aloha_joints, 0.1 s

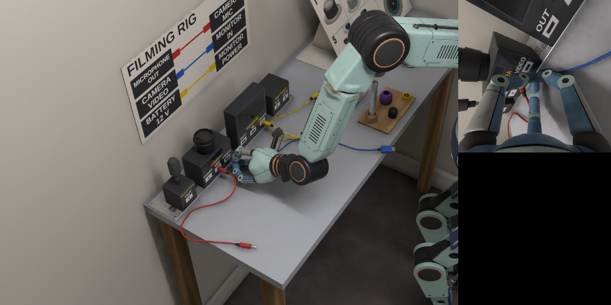R joints -32 57 95 67 -54 155, 615 193 36, 81 -34 -47, -43 18 -88, 0, tips 0 -8 143, 6 2 143, -5 2 143. Torso joints 280. Base. Camera 233 1287 1309, 24 -64 -73, -96 -25 -9
[-0.551, 0.993, 1.650, 1.165, -0.947, 2.708, 0.00, 0.000, -0.008, 0.143, 0.006, 0.002, 0.143, -0.005, 0.002, 0.143, 0.280, 0.000, 0.000, 0.000]

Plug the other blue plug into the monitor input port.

[-0.552, 0.992, 1.653, 1.164, -0.948, 2.710, 0.02, 0.000, -0.012, 0.145, 0.009, 0.004, 0.145, -0.008, 0.004, 0.145, 0.280, 0.000, 0.000, 0.000]
